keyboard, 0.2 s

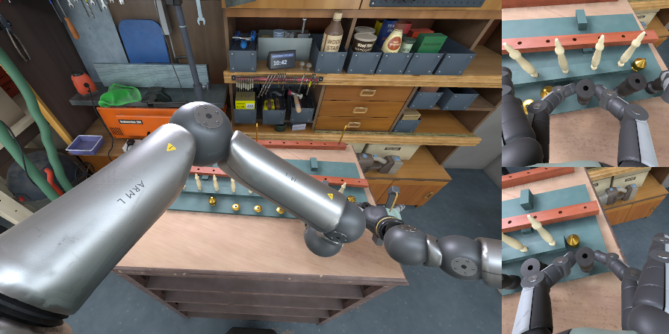R 351 570 350, 19 63 76, 97 0 -24, 20, tips 0 -20 144, 23 92 138, 0 18 146, -23 95 135. L 200 571 363, 23 63 74, 96 0 -29, 20, tips 0 20 145, 23 -97 134, 0 -18 146, -23 -97 134. Base. Head 3 48. Camera 647, 0 74 67, 100 0 0

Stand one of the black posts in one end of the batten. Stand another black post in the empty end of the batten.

R> r8 x15 index 0 -2 2 ring 0 -4 2 L> a1 r18 x15 thumb 0 -2 0 index 0 5 3 middle 0 3 0 ring 0 3 4
